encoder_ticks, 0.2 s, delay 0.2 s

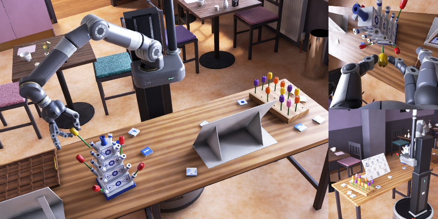R joints 54 45 -8 73 -3 99 -28, 453 -447 315, 17 45 -88, 35 -86 -37, 22, tips 0 -25 176, 30 96 176, 0 21 178, -30 95 176. Torso joints 816. Base. Camera 1730 -144 1296, -79 9 -60, 19 98 -10
2664,2561,1961,2881,2014,3175,1731,22,0,-25,176,30,96,176,0,21,178,-30,95,176,816,0,0,2048

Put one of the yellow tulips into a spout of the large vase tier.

2672,2637,1964,2802,2031,3172,1738,8,0,-16,173,30,95,176,0,7,173,-30,94,177,816,0,0,2048
